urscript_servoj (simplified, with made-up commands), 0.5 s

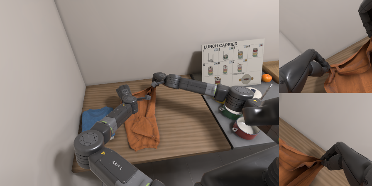R joints 84 8 -81 57 30 -49 67, 746 6 74, 34 14 -93, 94 0 34, 0, tips 14 40 125, 24 47 125, 2 48 125, -10 43 56, -22 42 51. L joints 91 37 -103 82 11 -45 93, 727 203 73, 54 1 -84, -84 -2 -54, 0, tips 14 -42 125, 23 -45 124, 5 -52 126, -10 -43 56, -22 -42 51. Torso joints 219. Base. Camera 15 307 764, 69 -19 -69, -30 -95 -4
right: servoj([1.4682, 0.1381, -1.4117, 0.9895, 0.5175, -0.8596, 1.1748])
right: rq_move(255)
right: set_thumb([0.014, 0.040, 0.125])
right: set_index([0.024, 0.047, 0.125])
right: set_middle([0.002, 0.048, 0.125])
right: set_ring([-0.010, 0.043, 0.056])
right: set_little([-0.022, 0.042, 0.051])
left: servoj([1.5968, 0.6532, -1.7903, 1.4382, 0.1872, -0.7805, 1.6212])
left: rq_move(255)
left: set_thumb([0.014, -0.042, 0.125])
left: set_index([0.023, -0.045, 0.124])
left: set_middle([0.005, -0.052, 0.126])
left: set_ring([-0.010, -0.043, 0.056])
left: set_little([-0.022, -0.042, 0.051])
set_torso([0.219])
set_base([0.000, 0.000, 0.0000])

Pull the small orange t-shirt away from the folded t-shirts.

right: servoj([1.4680, 0.1388, -1.4116, 0.9905, 0.5171, -0.8598, 1.1752])
right: set_thumb([0.017, 0.063, 0.116])
right: set_index([0.020, 0.037, 0.120])
right: set_middle([0.005, 0.039, 0.120])
right: set_ring([-0.011, 0.042, 0.056])
left: servoj([1.6826, 0.6247, -1.8639, 1.2744, 0.4593, -0.5071, 1.4097])
left: set_thumb([0.018, -0.064, 0.116])
left: set_index([0.021, -0.039, 0.121])
left: set_middle([0.005, -0.040, 0.120])
left: set_ring([-0.010, -0.042, 0.056])
left: set_little([-0.021, -0.041, 0.051])
set_base([0.000, 0.000, 0.0001])
